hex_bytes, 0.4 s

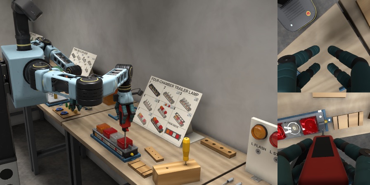R -67 589 1339, 0 100 -1, 44 -1 -90, 34, tips 19 -26 130, 19 24 130, -19 26 130, -19 -25 130. L -370 695 1736, 0 100 0, 6 0 100, 13, tips 18 14 131, 19 -15 131, -19 -14 131, -19 15 131. Base. Camera 1666, 0 33 94, 100 1 0

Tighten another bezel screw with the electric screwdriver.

80080284D800800800D47800800800800800800800800800800800800800800800800800800E26800800800800800800800800800800800800800800800
